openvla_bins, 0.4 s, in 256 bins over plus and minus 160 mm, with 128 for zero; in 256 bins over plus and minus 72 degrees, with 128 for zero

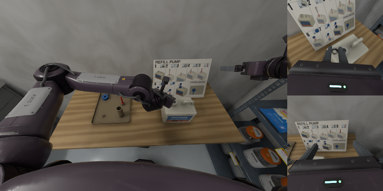R 419 -128 449, -10 -28 96, 99 -9 8, 110. L 134 0 551, 49 -11 87, 79 47 -38, 20. Base. Camera 1513, 0 -62 -78

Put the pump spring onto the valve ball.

129 128 128 128 128 128 255 159 138 133 128 128 128 32 128 128 128
